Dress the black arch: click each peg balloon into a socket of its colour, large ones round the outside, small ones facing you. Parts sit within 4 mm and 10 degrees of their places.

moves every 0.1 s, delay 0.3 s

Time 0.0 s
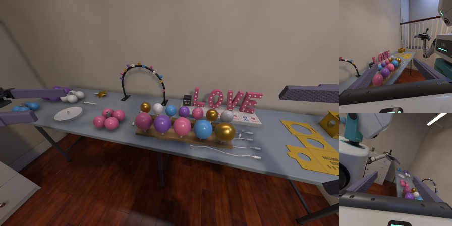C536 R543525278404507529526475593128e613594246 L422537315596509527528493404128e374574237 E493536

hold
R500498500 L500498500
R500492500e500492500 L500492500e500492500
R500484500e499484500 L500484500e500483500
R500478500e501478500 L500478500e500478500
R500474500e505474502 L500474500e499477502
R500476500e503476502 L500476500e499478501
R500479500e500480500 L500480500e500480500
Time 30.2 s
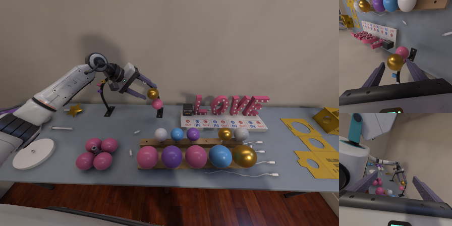C545 R556521265416507554551475583128e614591216 L473587377560572535429568480078e394560293 E509545

L494499478484491495500
L495501478484491495500
L496502478484491495500
L496504477484491495500
L497506479485491495500
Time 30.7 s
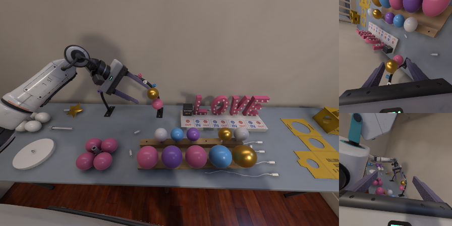C545 R556521265416507554551475583128e613591216 L467582364561575527438566457078e386558287 E509545

L498507479485491495500
L498508479485491495500
L499509480485491495500
L500511481485491495500
L500512481484491495500
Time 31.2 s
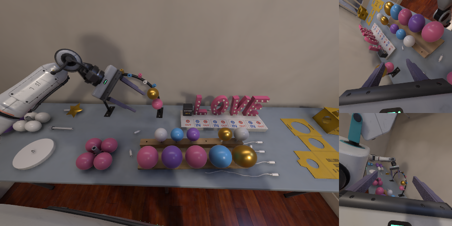C545 R556521265416507554551475583128e614591216 L465584351565575515457552426078e381557281 E509545

L502513482484491495500
L503513484485491496500
L505514485485491496500
L506516485485491495500
L510519486485491495500
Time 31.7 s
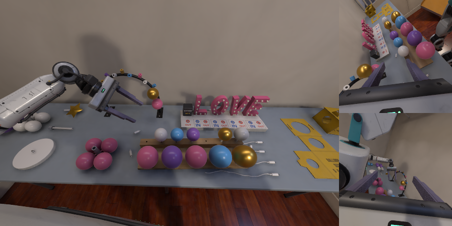C545 R556521265416507554551475583128e614591216 L465590340570571505476530408078e377558275 E509545

L513521488486492496500
L515519492491495497500
L513514496496497498500
L508508498
hold
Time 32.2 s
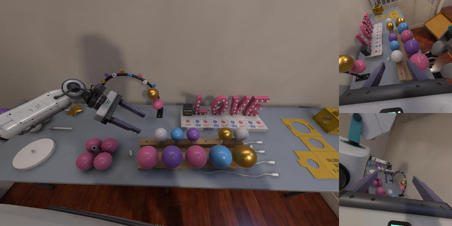C545 R556521265416507554551475583128e614591216 L470600332575566498494503400078e376561272 E509545

hold
hold
hold
L506505500
L514512499
L524520499
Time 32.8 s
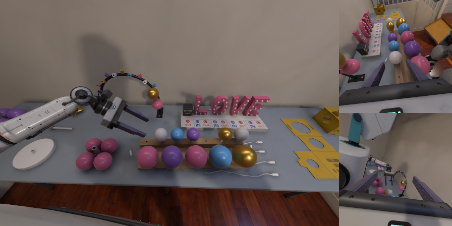C545 R556521265416507554551475583128e614591216 L473604331577564498497500400078e377564272 E509545

L531526499
L531526499
L527523499
L520518499
L514512500
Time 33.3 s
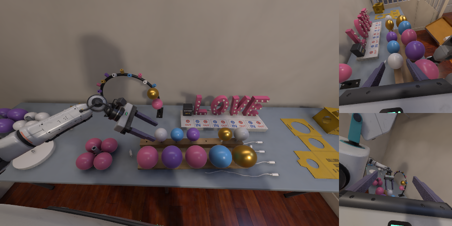C545 R556521265416507554551475583128e614591216 L485614330577564497496500400078e382570275 E509545

L507506500
hold
hold
L499500500500500500479
hold
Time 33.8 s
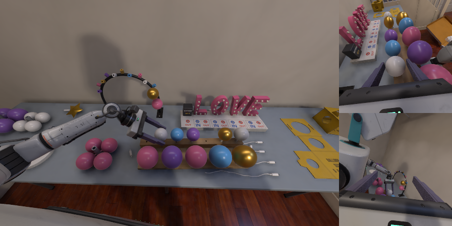C545 R556521265416507554551475583128e614591216 L493621330577564497497500400078e389576278 E509545

hold
hold
hold
hold
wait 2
L500492500500500500493
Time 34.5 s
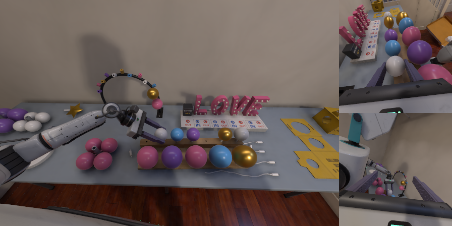C545 R556521265416507554551475583128e614591216 L493621330577564497497500400062e389576278 E509545

L500482501500500500504
L498469503503501501500
L496461505506502501500
L492462508511503502500
L490466512516505502500
L488470515518505502500
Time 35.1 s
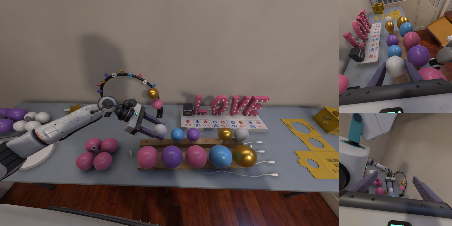C545 R556521265416507554551475583128e614591216 L492611331576565499496503400062e387573279 E509545

L487473515517505502500
L486475516517505503500
L486476518518505503500
L486478519518505502500
L485478519518505502500
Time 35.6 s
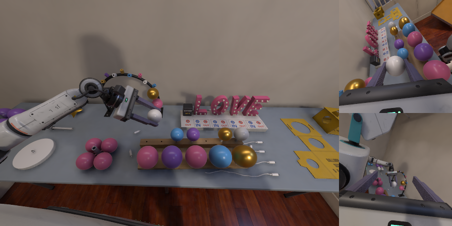C545 R556521265416507554551475583128e614591216 L486593338574566513487533406062e383565280 E509545

L484479521517505503500
L485480522517505503500
L485482523518505502500
L485482525518504502500
L486485527518504503500
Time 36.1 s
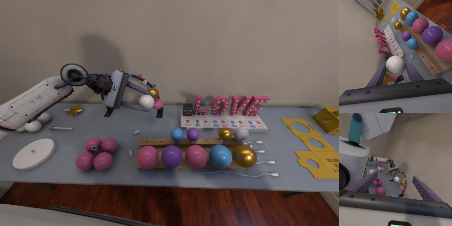C545 R556521265416507554551475583128e614591216 L478581349572563528475561425062e380560278 E509545

L487488530518505503500
L489495536515504502500
L491500540512503501500
L495504532507501501500
L499507520
